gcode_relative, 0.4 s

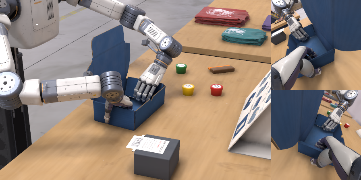R 494 -163 828, -30 4 -95, 12 99 0, 39, tips 15 23 125, 21 75 126, 4 78 126, -12 80 122, -28 79 109. L 517 67 826, -31 5 -95, 11 99 1, 41, tips 15 -23 124, 21 -79 125, 4 -81 125, -13 -75 122, -28 -81 109. Base. Camera 1137 -1439 1571, -36 84 -41, 92 39 0

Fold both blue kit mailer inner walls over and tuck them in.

T1 G91 G1 X-0.1 Y-2.7 Z-4.4 A-0.5 B-2.4 C0.1 S32.4
T1 M100 (thumb) 0.5 5.3 -0.4
T2 G91 G1 X0.5 Y3.4 Z-4.0 A-0.3 B-2.2 C-0.3 S38.4
T2 M100 (thumb) -0.8 -3.2 0.0
T2 M100 (index) -0.5 -2.1 1.1
T2 M100 (ring) 0.8 -1.6 0.7
